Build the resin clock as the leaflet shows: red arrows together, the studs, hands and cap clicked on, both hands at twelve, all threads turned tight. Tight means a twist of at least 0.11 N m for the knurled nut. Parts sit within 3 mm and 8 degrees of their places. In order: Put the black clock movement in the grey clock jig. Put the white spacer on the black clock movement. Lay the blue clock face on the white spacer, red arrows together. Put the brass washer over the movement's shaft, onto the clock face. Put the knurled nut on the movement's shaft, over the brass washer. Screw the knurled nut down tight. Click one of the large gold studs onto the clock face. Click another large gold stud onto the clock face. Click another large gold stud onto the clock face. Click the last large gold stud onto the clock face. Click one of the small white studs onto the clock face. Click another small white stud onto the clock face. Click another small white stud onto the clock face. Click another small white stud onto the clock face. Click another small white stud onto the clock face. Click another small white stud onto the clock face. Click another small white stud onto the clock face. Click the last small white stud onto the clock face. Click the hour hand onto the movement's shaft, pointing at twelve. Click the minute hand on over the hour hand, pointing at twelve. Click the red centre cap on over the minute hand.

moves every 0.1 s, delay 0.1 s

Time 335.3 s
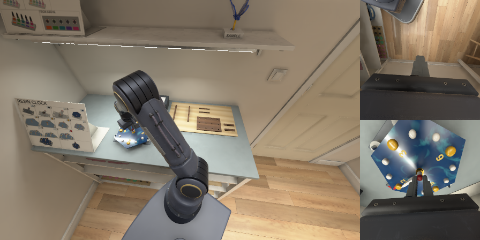C549 R421656367484598513436499423012e471548315 L403612183499600500487500401000e477535200 E446549

R502496500
hold
hold
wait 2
R501499499
hold
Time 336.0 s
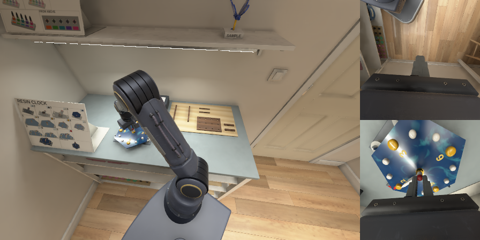C549 R421656367484598512436499423012e471548315 L403612183499600500487500401000e477535200 E446549

R501500499500499500513
R502499500
R502499500500500500500
hold
R500498499
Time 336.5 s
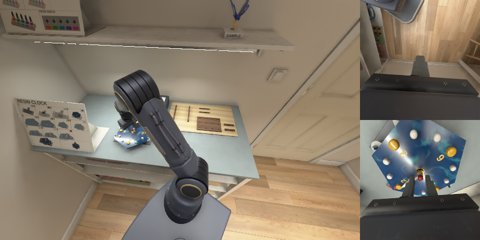C549 R421656367484598512437499422025e471548315 L403612183499600500487500401000e477535200 E446549

R500493499
R502488497
R506487488498500497500
R511489477496500495503
R516499465494500492500
